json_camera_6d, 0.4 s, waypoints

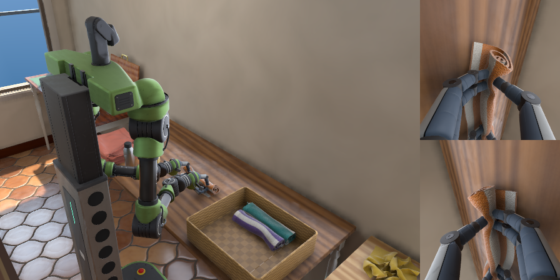R -21 237 1806, 57 33 75, -50 87 0, 5, tips 0 -11 144, 12 12 145, -12 10 147. L -122 179 1910, 57 33 75, 50 -87 0, 5, tips 0 12 144, 12 -9 145, -12 -10 145. Base. Camera 1920, 1 -88 -48
{"right": {"position": [-0.021, 0.237, 1.806], "rotation": [0.653, 0.370, -0.661, -0.496, 0.868, -0.004], "gripper": 0.005, "thumb": [0.000, -0.011, 0.144], "index": [0.012, 0.012, 0.145], "middle": [-0.012, 0.010, 0.147]}, "left": {"position": [-0.122, 0.179, 1.910], "rotation": [-0.653, -0.374, 0.659, 0.497, -0.868, 0.000], "gripper": 0.005, "thumb": [0.000, 0.012, 0.144], "index": [0.012, -0.009, 0.145], "middle": [-0.012, -0.010, 0.145]}, "base": [0.000, 0.000, 0.000]}

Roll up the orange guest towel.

{"right": {"position": [-0.023, 0.239, 1.804], "rotation": [0.647, 0.376, -0.664, -0.544, 0.837, -0.056], "gripper": 0.000, "thumb": [0.000, 0.003, 0.137], "index": [0.012, 0.001, 0.142], "middle": [-0.012, -0.003, 0.141]}, "left": {"position": [-0.125, 0.181, 1.908], "rotation": [-0.652, -0.374, 0.659, 0.541, -0.839, 0.059], "gripper": 0.000, "thumb": [0.000, -0.002, 0.137], "index": [0.012, 0.002, 0.141], "middle": [-0.012, -0.002, 0.141]}, "base": [0.000, 0.000, 0.000]}
